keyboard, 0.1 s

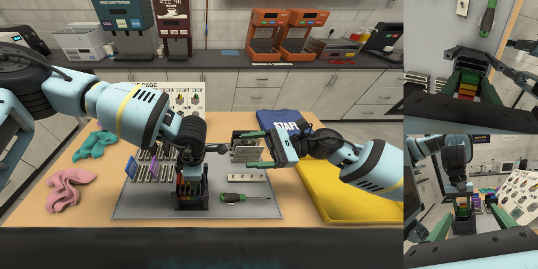R 140 342 264, -99 17 2, 0 -17 99, 88. L -25 443 224, 0 100 0, 0 0 -100, 50. Base. Head 0 46. Camera 587, 0 72 69, 100 0 0

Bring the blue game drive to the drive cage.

L> a6 r14 w2
